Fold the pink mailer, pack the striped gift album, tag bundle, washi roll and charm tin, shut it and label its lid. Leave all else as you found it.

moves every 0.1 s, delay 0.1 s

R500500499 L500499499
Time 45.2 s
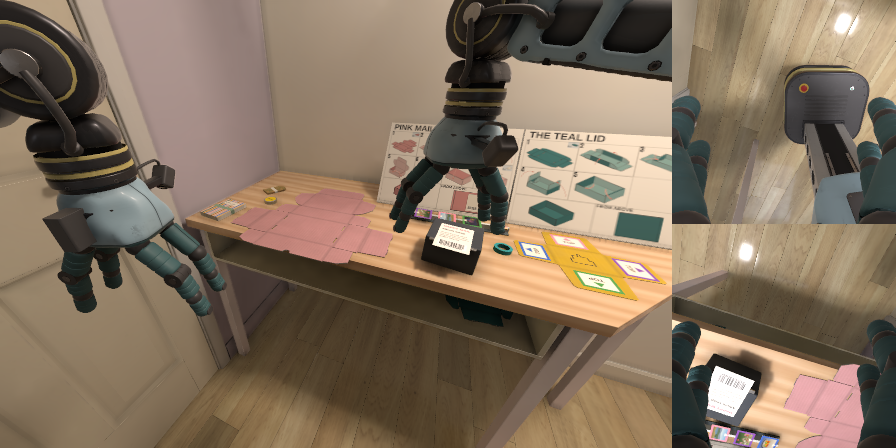C530 R532544329500600500400500504112t519434631i519566631m481566631r481434631e575508268 L441555305500600500600500496112t519566631i519434631m481434631r481566631e383523260 E502530

R501499499
R501496499e500497501 L500496499e500497501
R501492499e500493501 L501493499e500493501
R500488499e500488501 L501488499e500488501
R500484499e500484501 L501484499e500483500
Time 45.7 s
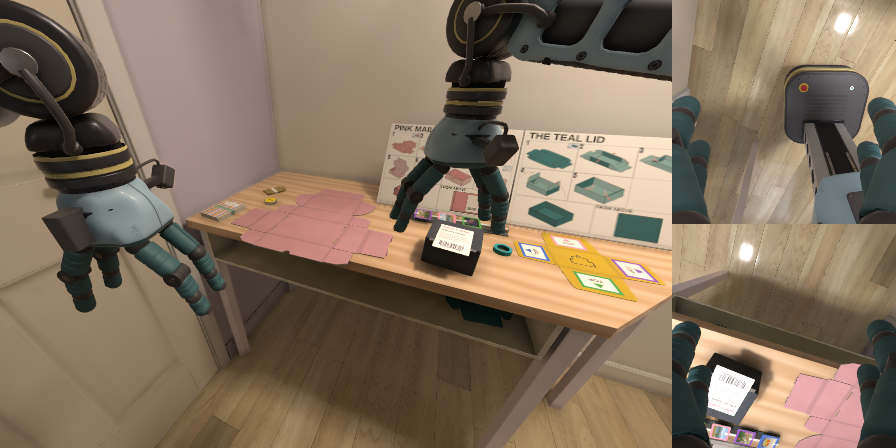C530 R533544329500600500400500504112t519434631i519566631m481566631r481434631e575509268 L441555305500600500600500496112t519566631i519434631m481434631r481566631e383523260 E502530

R500479499e500480501 L500479499e500479500
R501475499e500476500 L500475499e500475500
R501471499e499473500 L500471499e501472501
R501467499e498471500 L501467499e502470501
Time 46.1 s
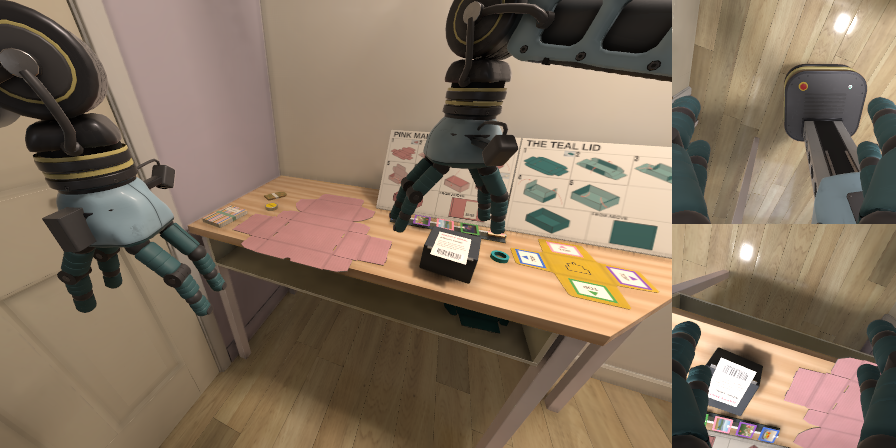C530 R532544329500600500400500504112t519434631i519566631m481566631r481434631e575509268 L440555305500600500600500496112t519566631i519434631m481434631r481566631e383524260 E502530

R500464499e497470501 L501464499e502469501
R500465498e498470501 L501465499e502469501
R500468498e499471501 L501468499e501470501
R500471499e500471501 L500470499e500471500
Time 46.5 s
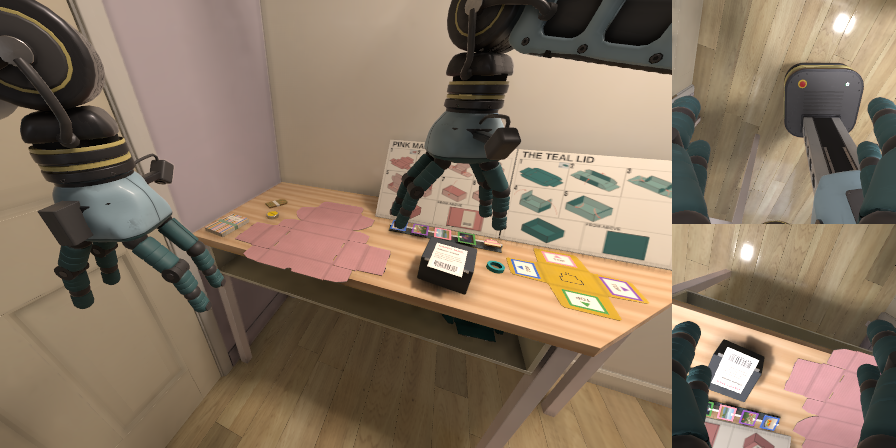C530 R532542329500600500400500504112t519434631i519566631m481566631r481434631e574509268 L441554305500600500600500496112t519566631i519434631m481434631r481566631e384524260 E502530

R501470499e499471501 L500470499e500470500
R501471499e500471501 L500471499e500470500
R501470499e500471501 L501470498e500470500
R501470499e499471501 L501470498e500470501
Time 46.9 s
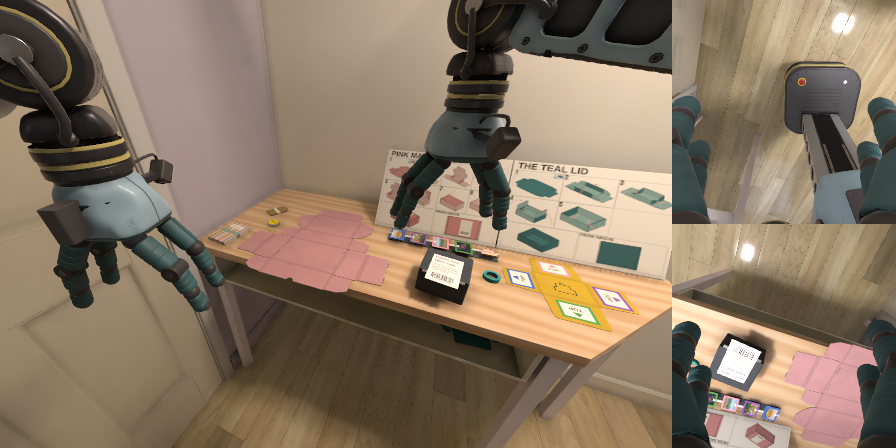C530 R532542329500600500400500504112t519434631i519566631m481566631r481434631e574509268 L440554305500600500600500496112t519566631i519434631m481434631r481566631e384524260 E502530

R500471499e499471501 L501470499e500471501
R500470499e499471501 L501470499e501471501
R500471499e499471501 L500471499e500471501
R501469499e499471501 L500469499e501470501
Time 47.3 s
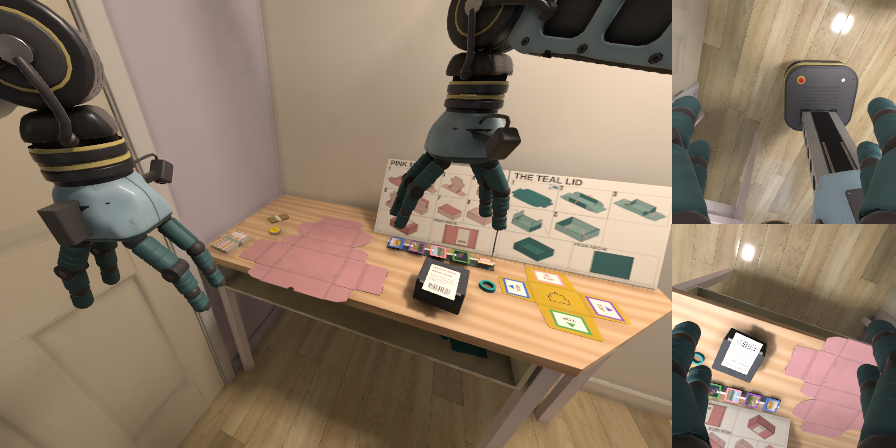C530 R532542329500600500400500504112t519434631i519566631m481566631r481434631e574509268 L441553305500600500600500496112t519566631i519434631m481434631r481566631e384524260 E502530

R501470498e500471501 L500470499e500470500
R501470498e500471500 L501470499e500470501
R500471498e500471501 L501471499e500471501
R500470499e499471501 L501470499e501470501
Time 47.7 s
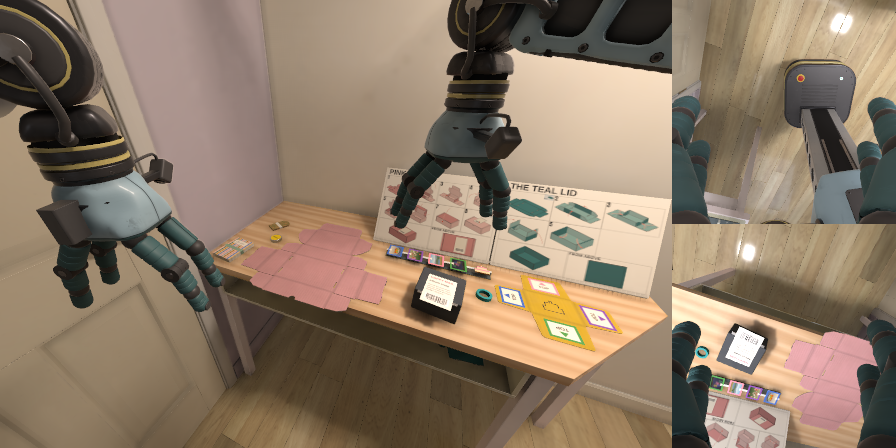C530 R532542329500600500400500504112t519434631i519566631m481566631r481434631e574509268 L441553305500600500600500496112t519566631i519434631m481434631r481566631e384523260 E502530

R500470499e499471501 L500470499e500470500
R501471499e499471501 L500470498e500470500
R501470499e499471501 L501469498e500470501
R501470499e500471501 L501470498e500471501
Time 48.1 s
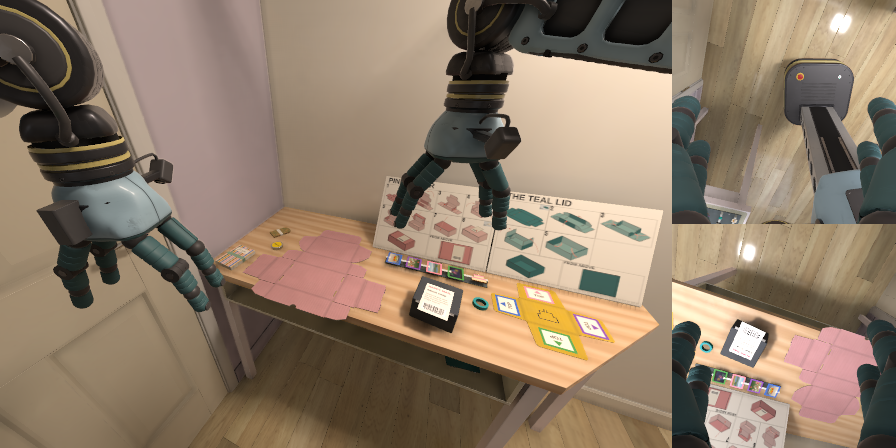C530 R532542329500600500400500504112t519434631i519566631m481566631r481434631e574509268 L440553305500600500600500496112t519566631i519434631m481434631r481566631e384523260 E502530

R501469499e499470501 L501469499e501470501
R501470498e500471501 L500471499e500470501
R500470498e499471501 L500470499e501470501
R500471498e500471501 L500471499e500471501
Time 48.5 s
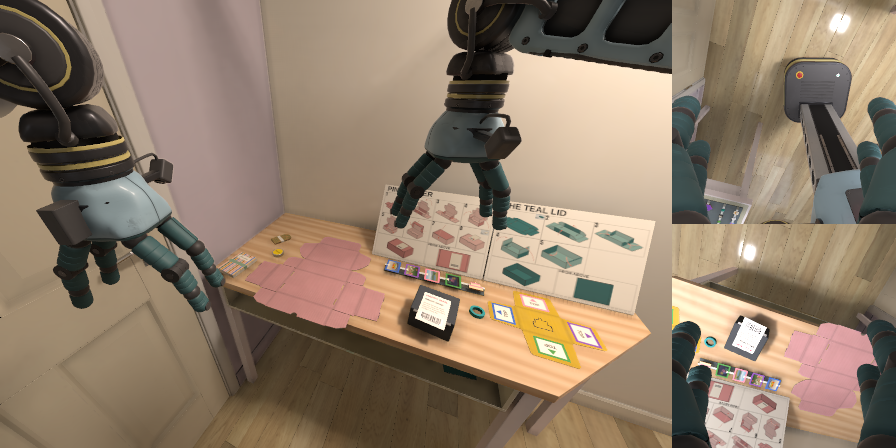C530 R533542329500600500400500504112t519434631i519566631m481566631r481434631e574509268 L441553305500600500600500496112t519566631i519434631m481434631r481566631e384524260 E502530

R500471499e499471501 L501470499e500470501
R501470499e500471501 L501470499e500470501
R501469499e499470501 L501469499e501469501
R501469499e499470501 L501470498e500470500
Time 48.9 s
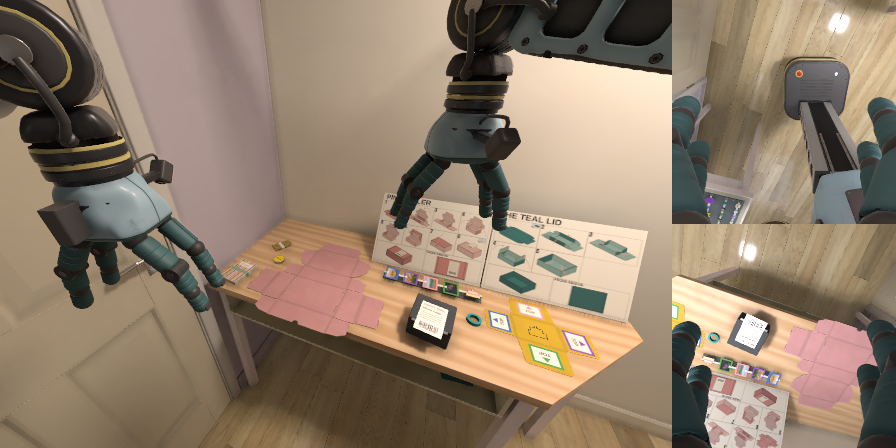C530 R532542329500600500400500504112t519434631i519566631m481566631r481434631e574509268 L441554305500600500600500496112t519566631i519434631m481434631r481566631e384524260 E502530

R501469498e499470501 L501469498e501470500
R501470498e499471501 L500470498e501470500
R500470498e499472501 L500470499e501471501
R500472499e500472501 L500471499e500472501
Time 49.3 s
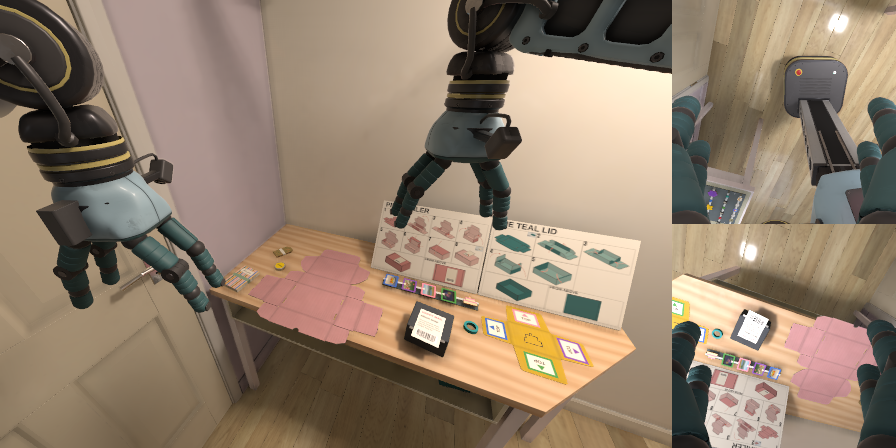C530 R532542329500600500400500504112t519434631i519566631m481566631r481434631e574509268 L441553305500600500600500496112t519566631i519434631m481434631r481566631e384523260 E502530

R500471499e500471501 L501471499e500471501
R501471499e500470501 L501470499e500470501
R501471498e500470501 L501471498e500470501
R501473498e501471501 L501473498e500471500
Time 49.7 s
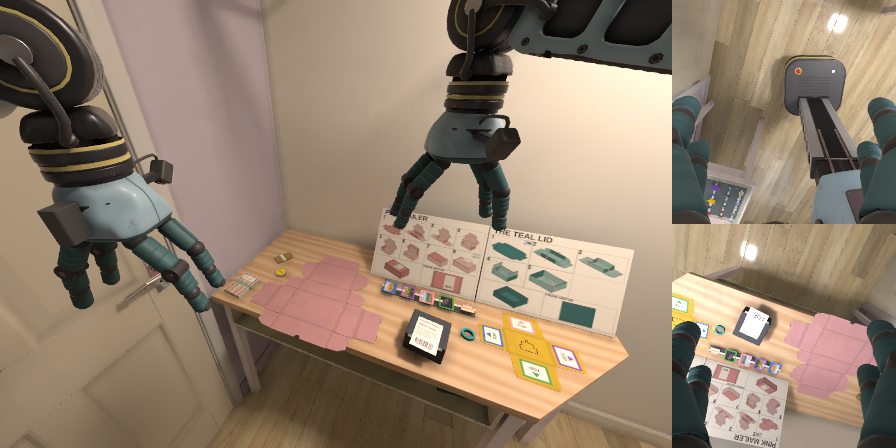C530 R532543329500600500400500504112t519434631i519566631m481566631r481434631e574509268 L441554305500600500600500496112t519566631i519434631m481434631r481566631e384524260 E502530

R501476498e502473501 L501477498e499473500
R501481499e501478501 L500481499e499478501
R501486499e500484501 L500485499e500484501
R501490499e500490501 L500490499e500490501
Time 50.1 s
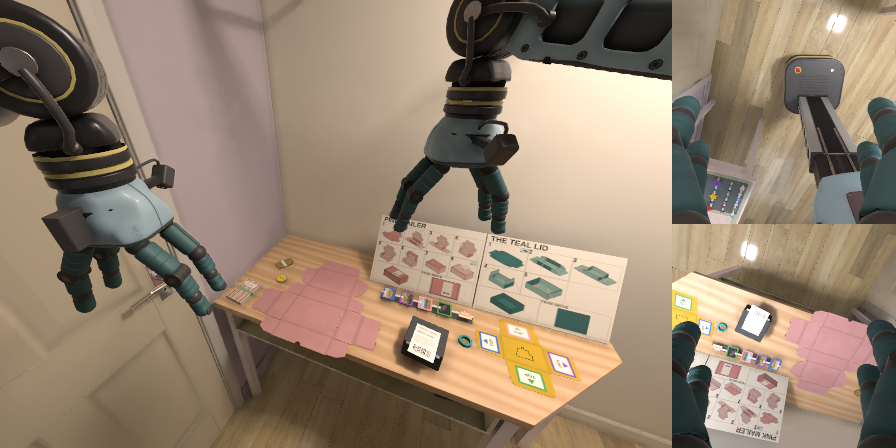C530 R532544329500600500400500504112t519434631i519566631m481566631r481434631e575509268 L441555305500600500600500496112t519566631i519434631m481434631r481566631e383524260 E502530

hold
hold
hold
R500499498
hold
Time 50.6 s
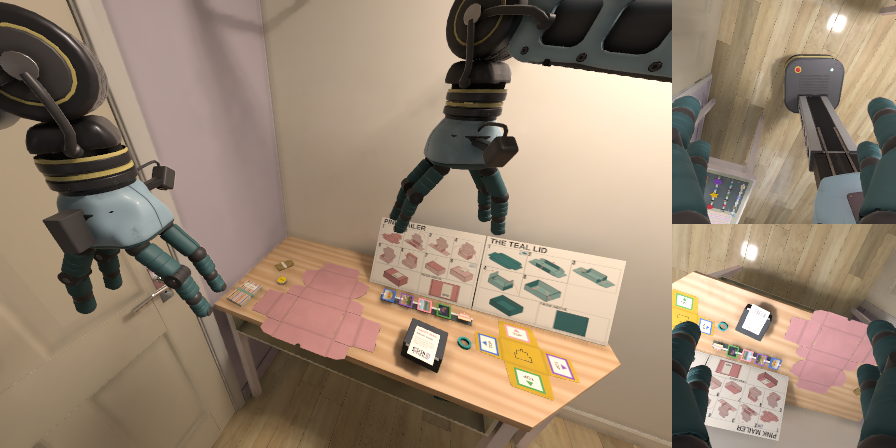C530 R532544329500600500400500504112t519434631i519566631m481566631r481434631e575508268 L440555305500600500600500496112t519566631i519434631m481434631r481566631e383523260 E502530

hold
R501498498 L501497498
R501492498e499493501 L501492498e501492501
R501484498e499486501 L501484498e501485501
R501479499e499479501 L501479499e501479501
R501480499e499480501 L501480498e500480501
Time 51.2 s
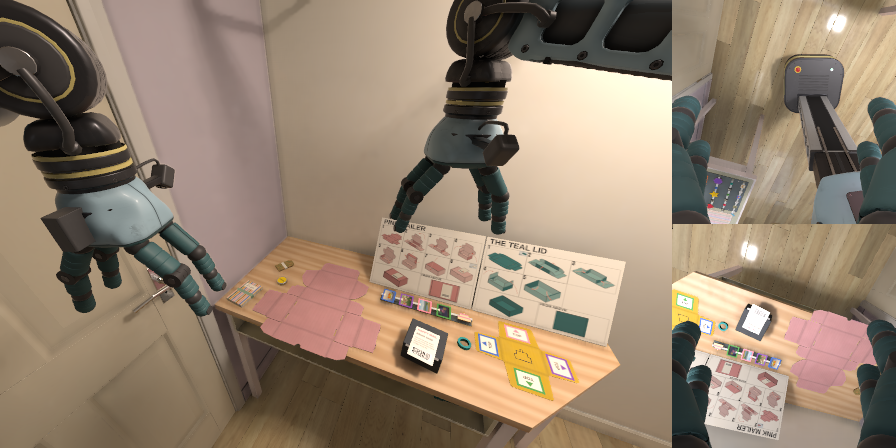C530 R532544329500600500400500504112t519434631i519566631m481566631r481434631e575508268 L441555305500600500600500496112t519566631i519434631m481434631r481566631e383523259 E502530

Le500486501
hold
L500497499
hold
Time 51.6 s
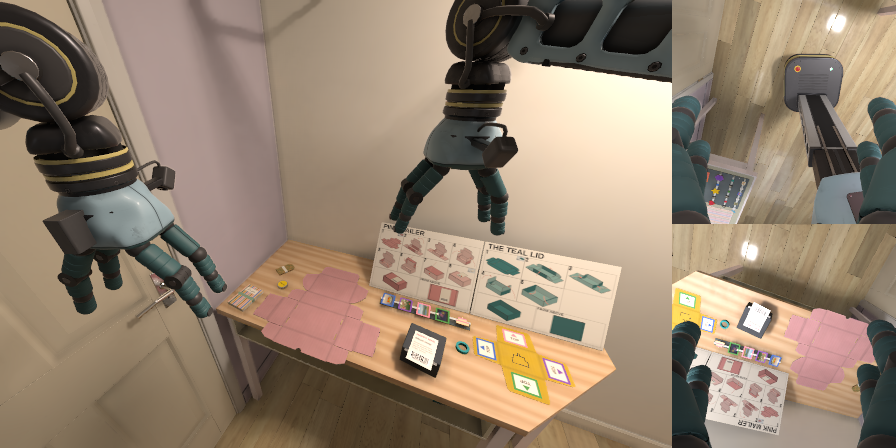C530 R532544329500600500400500504112t519434631i519566631m481566631r481434631e575508268 L441556305500600500600500496112t519566631i519434631m481434631r481566631e383523260 E502530

hold
hold
hold
R499500498500499501500
R494502499500495503500
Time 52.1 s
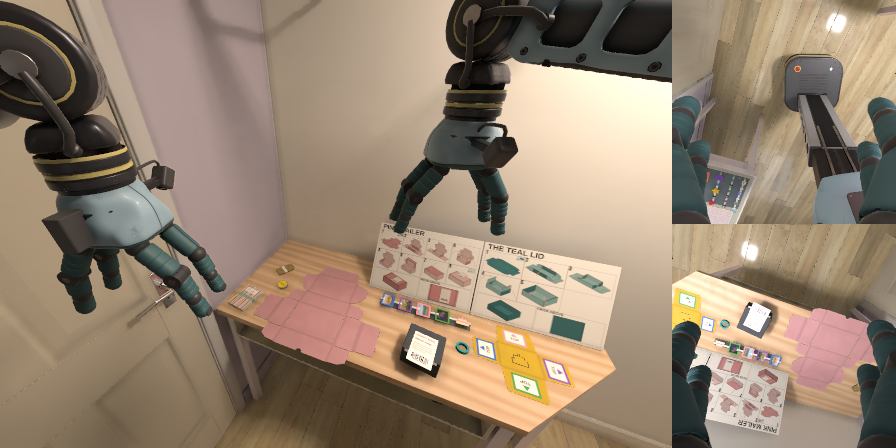C530 R533544329500600500400500504112t519434631i519566631m481566631r481434631e575508268 L440555305500600500600500496112t519566631i519434631m481434631r481566631e383523260 E502530

R488505499500491506500
R480508500500485509500
R473511500501479513500e508515514
R465512499502473517500e511519517
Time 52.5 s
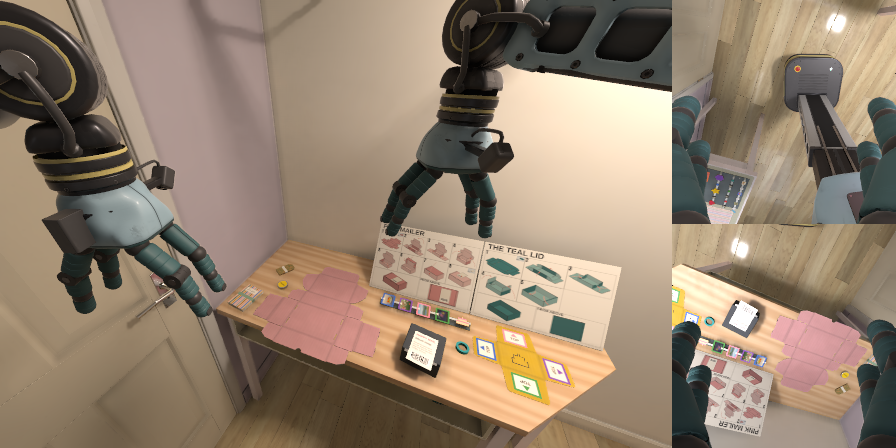C530 R528546330494600499400494494112t519434631i519566631m481566631r481434631e576509269 L440555305500600500600500496112t519566631i519434631m481434631r481566631e383523260 E502530

R459512497504469522500e514524519
R454508495506465527500e516528520
R450503493508462532500e518532521
R448494491512460537500e521537521
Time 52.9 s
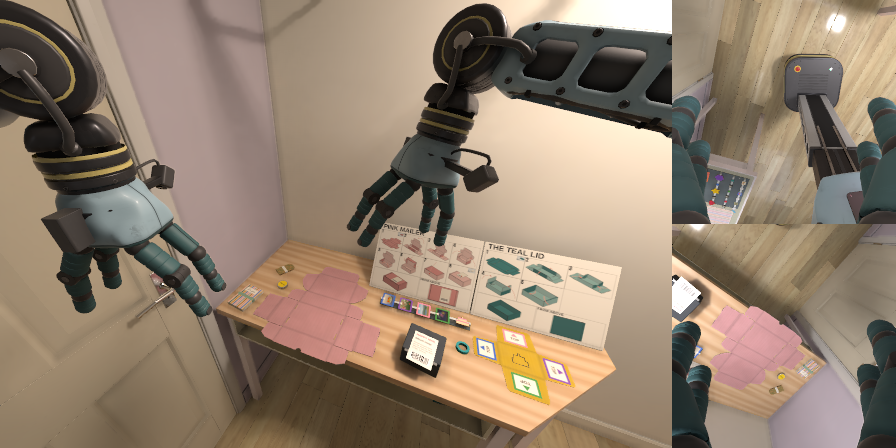C530 R515549329472596498412473461112t519434631i519566631m481566631r481434631e579515274 L440555305500600500600500496112t519566631i519434631m481434631r481566631e383523260 E502530

R450484489517460542500e523542520
R455471489522462547500e526547517
R465458490528466551500e528552514
R477446492533472554500e529556511
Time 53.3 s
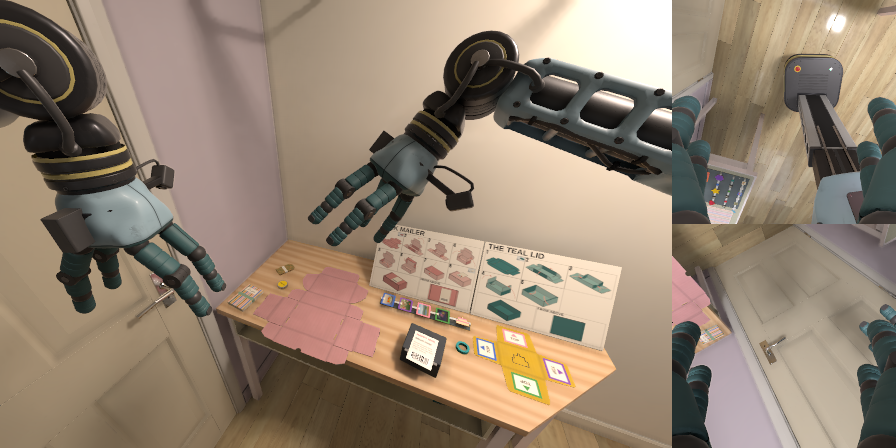C530 R498544326436577493453454425112t519434631i519566631m481566631r481434631e586527280 L440555305500600500600500496112t519566631i519434631m481434631r481566631e383523259 E502530

R487445496530481556500e527561508
R490457500517490556500e520565509
R487475503498497554500e510570511
R486483506487500555500e505573509
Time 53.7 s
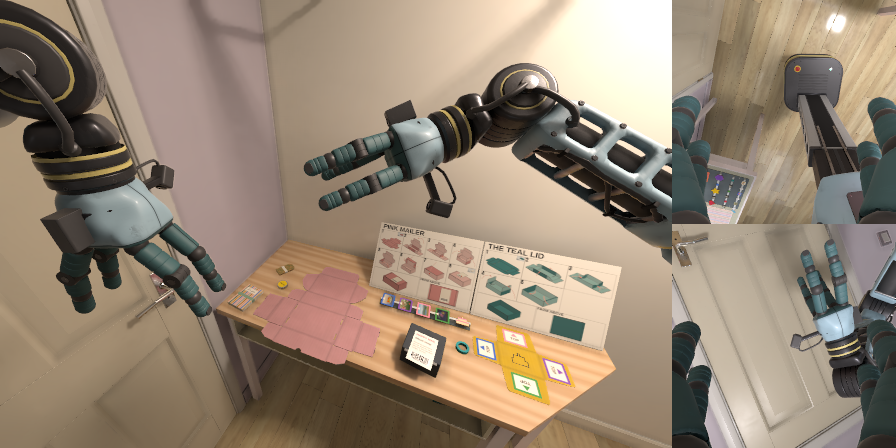C530 R491529325406532492496463407112t519434631i519566631m481566631r481434631e593544284 L440555305500600500600500496112t519566631i519434631m481434631r481566631e383523260 E502530

R493476507491504558500e503573503
R508464509503513557500e504566496
R523458511514525550500e505556491
R535462514518535540500e505551487
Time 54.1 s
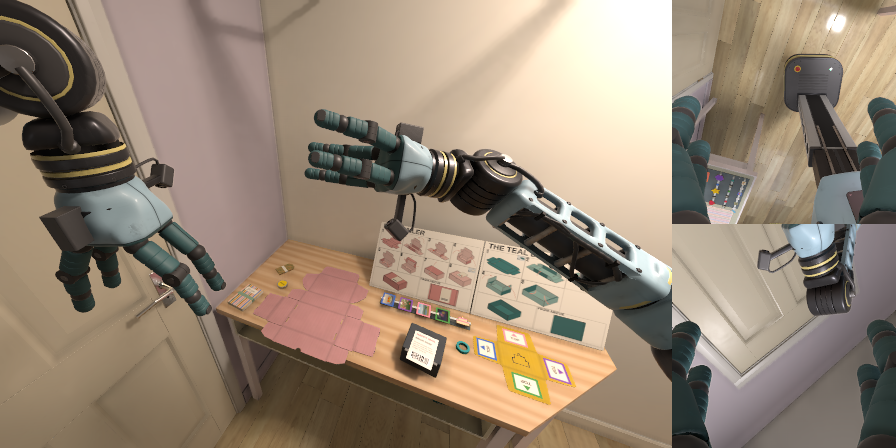C530 R490519327404473495515462409112t519434631i519566631m481566631r481434631e595564285 L440555304500600499600500496112t519566631i519434631m481434631r481566631e383523259 E502530

R541474517517542529500e506545484
R544489521514546517500e506543481
R543505523509548505500e507539478
R542519522505549492500e510534475
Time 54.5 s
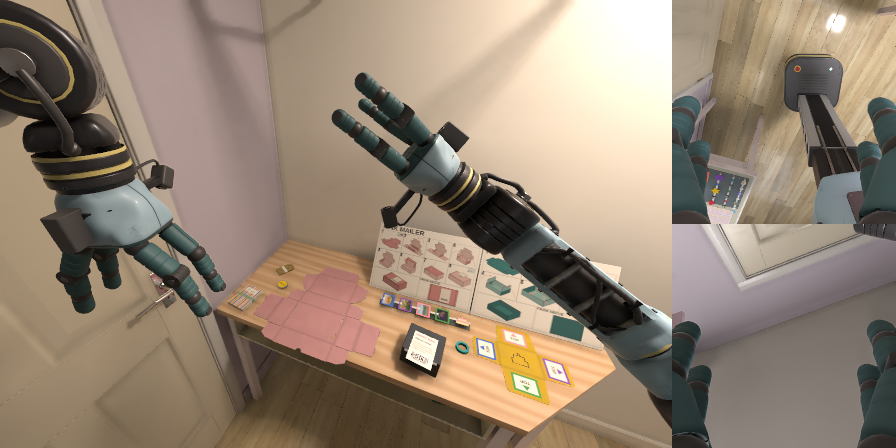C530 R502510334421444525483481403112t519434631i519566631m481566631r481434631e598578281 L440555305500600500600500496112t519566631i519434631m481434631r481566631e383523260 E502530

R545530518500548477500e517523470
R549540508495546460500e528506464
R551551494490540445500e536488459
R551567480484531435500e538477456
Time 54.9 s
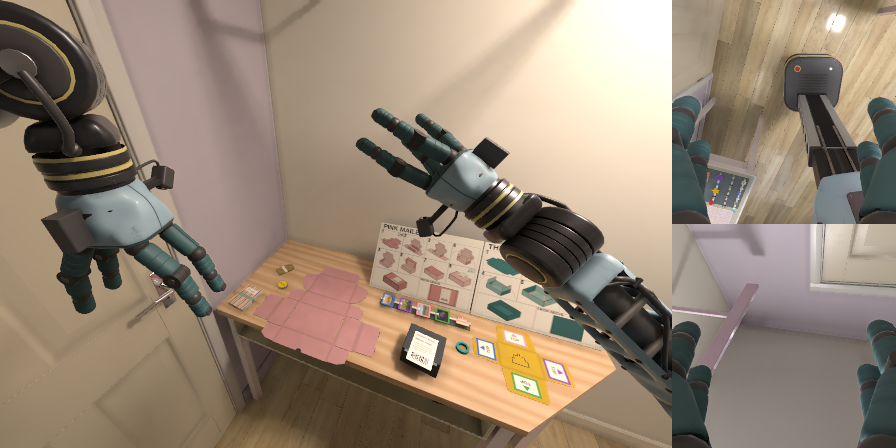C530 R517519341434461564434492426112t519434631i519566631m481566631r481434631e603586271 L440555305500600499600500496112t519566631i519434631m481434631r481566631e383523259 E502530

R547596479474520436500e528486460
R537623493462511454500e511512471
R524643508454506477500e491540482
R513651514451507496500e478559485
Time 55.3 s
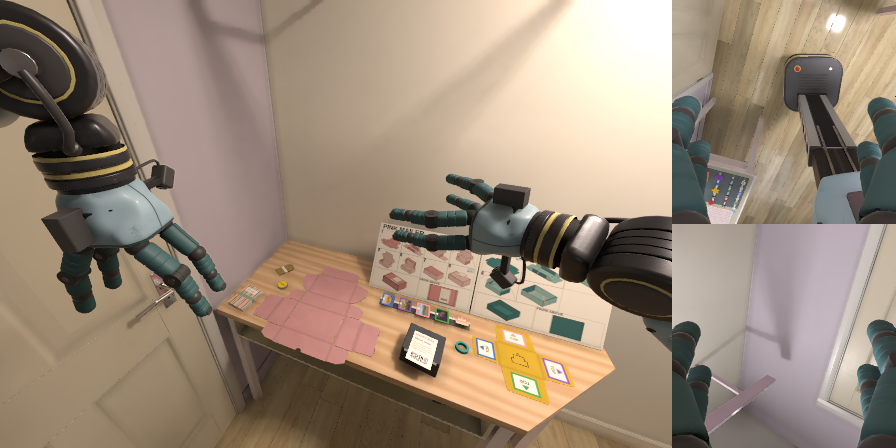C530 R531549338444519580421518441112t519434631i519566631m481566631r481434631e612583260 L440555305500600500600500496112t519566631i519434631m481434631r481566631e383523260 E502530

R506654508451509505500e470566480
R501653493452510507500e467564471
R499648476454511507500e465559463
R496641460455511506500e464552458
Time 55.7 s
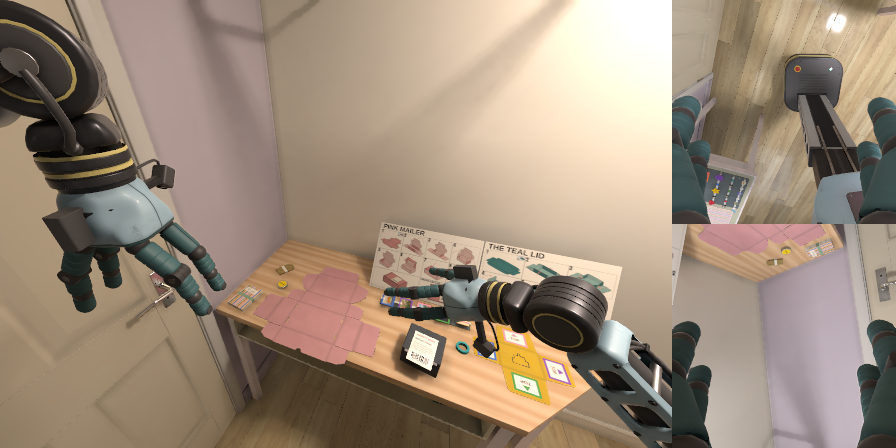C530 R534597340448555566417485446112t519434631i519566631m481566631r481434631e605601252 L440555305500600499600500496112t519566631i519434631m481434631r481566631e383523259 E502530

R494631448457511505500e465544454
R492619440460510504500e466536453
R491606434463509503500e468528452
R491593431465508502500e470521454
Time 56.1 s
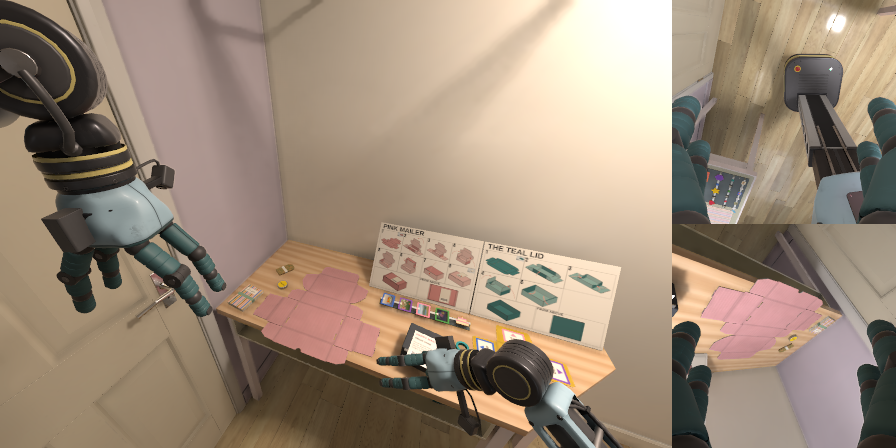C530 R532638325450576542414460468112t519434631i519566631m481566631r481434631e594616239 L440555305500600500600500496112t519566631i519434631m481434631r481566631e383523260 E502530

R491579430468506501500e472515457
R491566432472505501500e475510461
R491555437475505500500e478507465
R491543445479504500500e481504470
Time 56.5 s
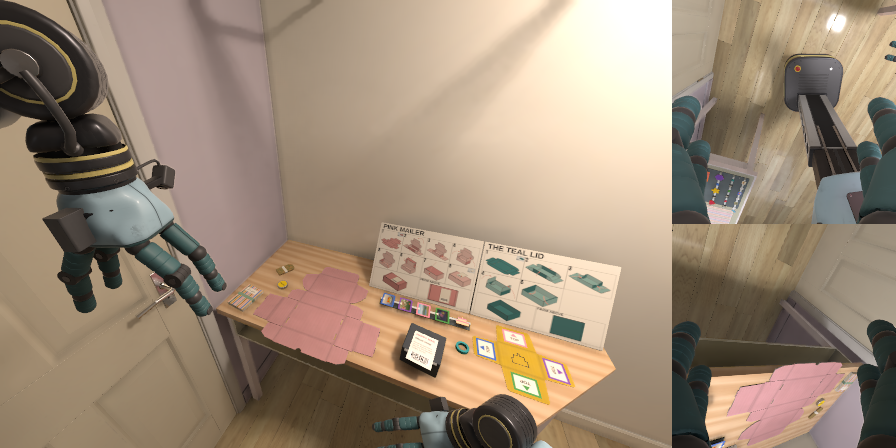C530 R529663304450585518414451489112t519434631i519566631m481566631r481434631e585622224 L440555305500600500600500496112t519566631i519434631m481434631r481566631e383523260 E502530

R493533454483503500500e484503476
R495524464487502500500e488501482
R497516475491501500500e492501488
R498509485
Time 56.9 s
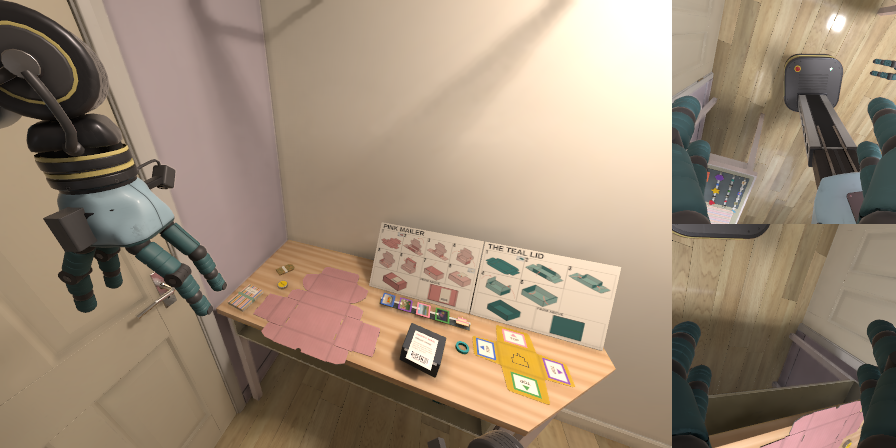C530 R527673290450586504413450502112t519434631i519566631m481566631r481434631e580623216 L440555305500600500600500496112t519566631i519434631m481434631r481566631e383523260 E502530

hold
hold
hold
hold
hold
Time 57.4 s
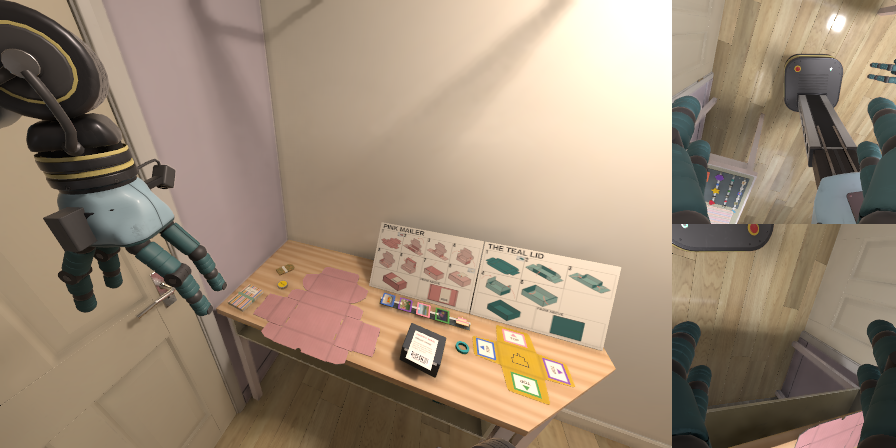C530 R526675287450587502413450503112t519434631i519566631m481566631r481434631e579623214 L440555305500600500600500496112t519566631i519434631m481434631r481566631e383523260 E502530

hold
R501499499
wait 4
L502500499
L505501498499501499500
L510502497498502497500
L515503496496502495500e502503509
L520504495495503493500e502506513
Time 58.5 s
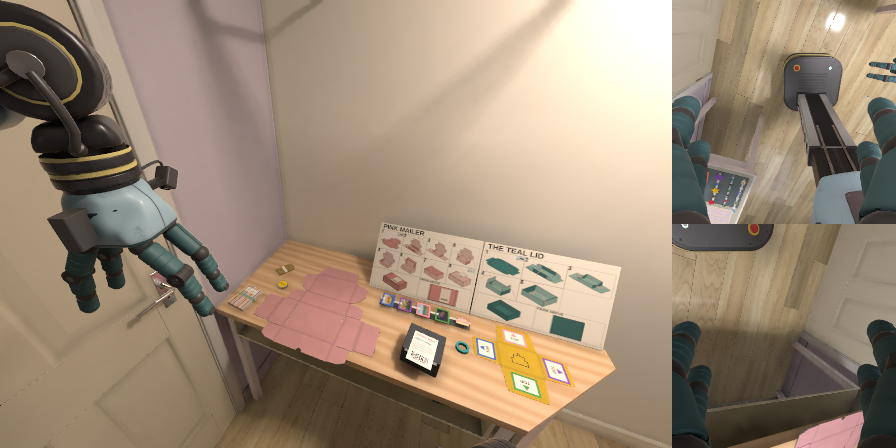C530 R526675287450587502413450503112t519434631i519566631m481566631r481434631e579623214 L442555305501600499600499495112t519566631i519434631m481434631r481566631e384523261 E502530

L525505494493504491500e503508517
L530505492491505489500e504510520
L534504489489505487500e505513523
L538503487487505484500e505516526
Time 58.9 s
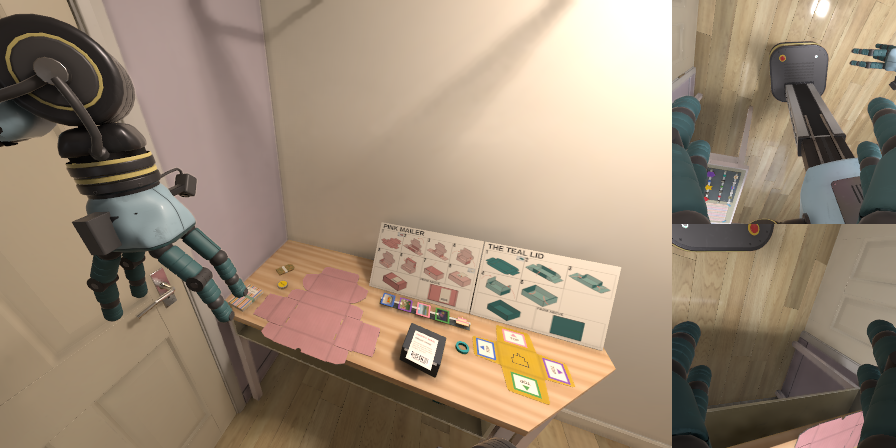C530 R526675287450587502413450503112t519434631i519566631m481566631r481434631e579623214 L449557303509599492599491492112t519566631i519434631m481434631r481566631e385525265 E502530

L541501484484506482500e505520528
L543499482482506480500e505524529
L544495479479506478500e506528530
L543490478477505475500e506534530
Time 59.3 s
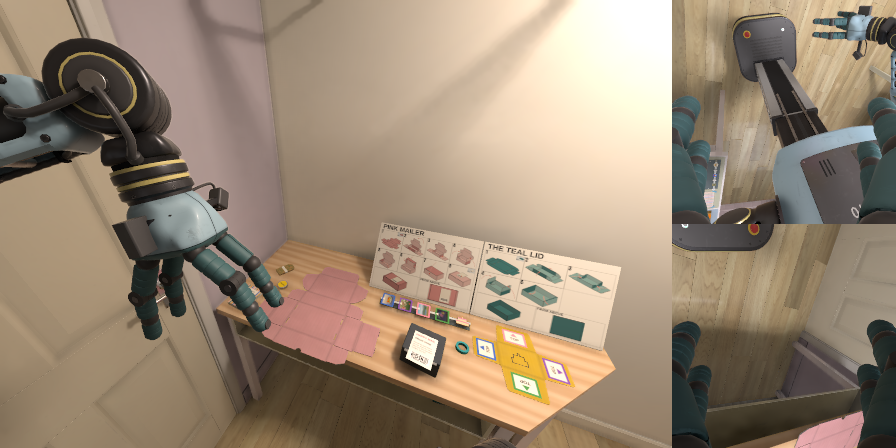C530 R526675287450587502413450503112t519434631i519566631m481566631r481434631e579623214 L461558299524594476595473489112t519566631i519434631m481434631r481566631e386530273 E502530

L541483477474504473500e507539530
L537476478471503471500e506545528
L531469480468503469500e507549526
L523461485465502468500e506555522
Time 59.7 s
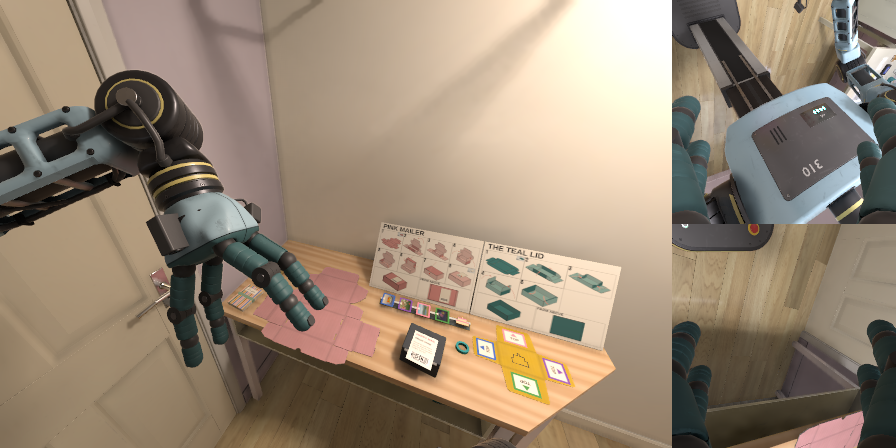C530 R526675287450587502413450503112t519434631i519566631m481566631r481434631e579623214 L475553292545576452584446494112t519566631i519434631m481434631r481566631e389540282 E502530

L513454491461501467500e506562518
Re501500501 L501449497458501466500e506566512
L487444501454502465500e505570505
L470441504451505464500e504572497
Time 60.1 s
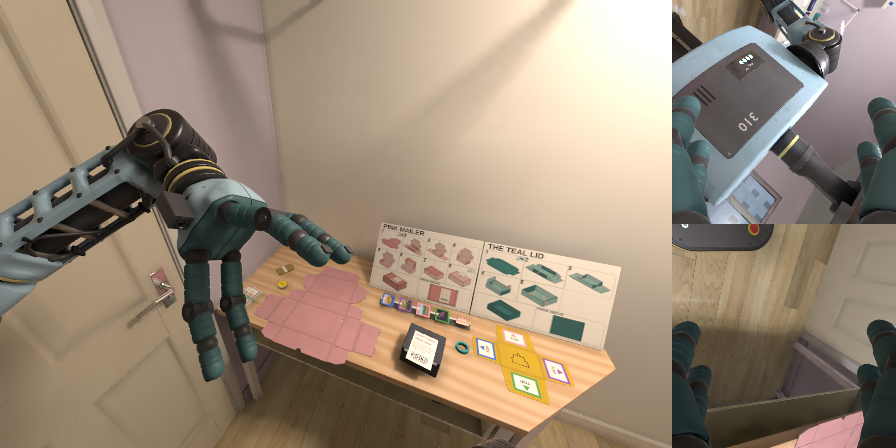C530 R526675287450587502413450503112t519434631i519566631m481566631r481434631e579623214 L481540287563534430562424518112t519566631i519434631m481434631r481566631e391558289 E502530

L453439507448508464500e505574490
L437442514446510463500e506575482
L430448527444508461500e506575473
L434459547439500460500e506573464
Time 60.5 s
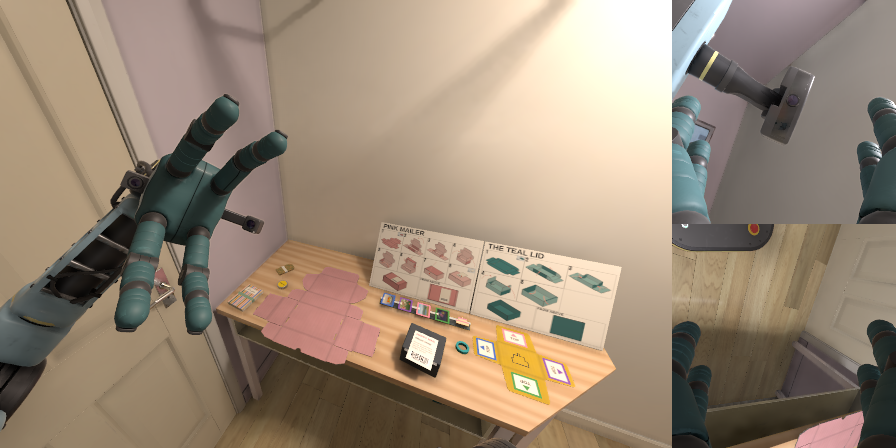C530 R526675287450587502413450503112t519434631i519566631m481566631r481434631e579623214 L470520289560471425535425557112t519566631i519434631m481434631r481566631e392579287 E502530

L452476569435486464500e506567457
L475497583434474474500e505557455
L497518585438464488500e504546456
L511536577445459503500e503537458
